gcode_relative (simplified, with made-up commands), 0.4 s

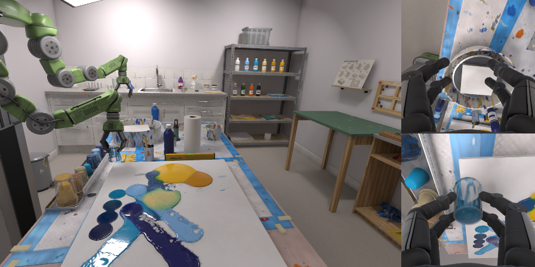R 434 -58 136, 0 -24 -97, 100 -2 0, 35, tips 19 -25 146, 18 25 146, -18 24 146, -18 -24 146. L 378 635 300, 0 0 -100, 97 25 0, 61, tips 18 39 147, 18 -38 147, -18 -38 147, -18 39 147. Base. Camera 685 -1115 559, 16 94 -31, 99 -16 3

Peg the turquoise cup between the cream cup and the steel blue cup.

T1 G91 G1 X-21.3 Y0.2 Z-1.4 A0.0 B0.0 C0.0 S19.7
T1 M100 (index) 0.0 0.1 1.0
T1 M100 (middle) 0.0 0.1 1.1
T2 G91 G1 X0.0 Y0.0 Z0.0 A0.0 B0.0 C0.0 S61.5
